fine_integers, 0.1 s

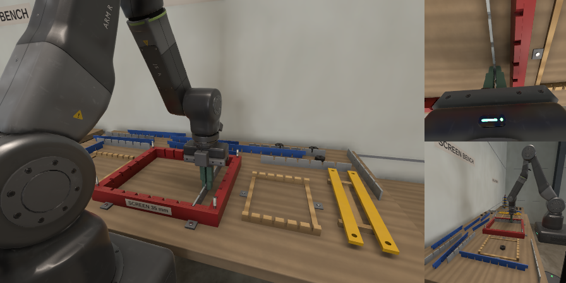R 392 -108 31, -1 0 -100, 1 -100 0, 4. Base. Camera -61 -279 345, 88 30 -36, 31 -95 -2
39188,-10848,3076,31384,206,-137,375,0,0,0

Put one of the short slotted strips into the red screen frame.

39185,-10804,2930,31399,208,15,1976,-11,-3,1
